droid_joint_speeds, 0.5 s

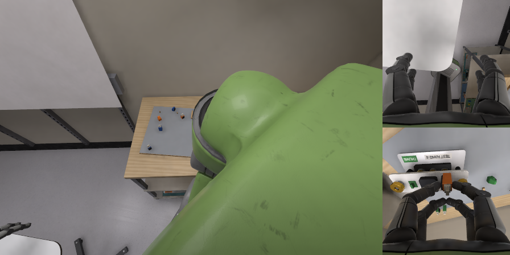R joints 82 -30 54 97 129 136 39, 133 -557 143, 3 -26 -97, 99 14 0, 19, tips 18 -17 147, 18 18 146, -18 6 143, -18 -8 143. L joints 16 -3 73 47 110 159 -145, 515 322 202, 0 0 -100, 52 -85 0, 126, tips 18 74 147, 18 -74 147, -18 -74 147, -18 74 147. Torso joints 812. Base. Head -56 55. Camera 73 -60 788, 32 -48 -82, -83 -56 0

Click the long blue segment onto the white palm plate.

[-0.18, 0.05, 0.28, -0.24, -0.18, 0.28, -0.34, 0.65, 0.000, -0.031, 0.000, 0.000, 0.030, 0.001, 0.000, 0.044, 0.007, 0.000, -0.042, 0.007, 0.00, 0.00, 0.00, 0.00, 0.00, 0.00, 0.00, 0.00, 0.000, 0.000, 0.000, 0.000, 0.000, 0.000, 0.000, 0.000, 0.000, 0.000, 0.000, 0.000, 0.000, 0.000, 0.000, 0.000, 0.00, 0.00]
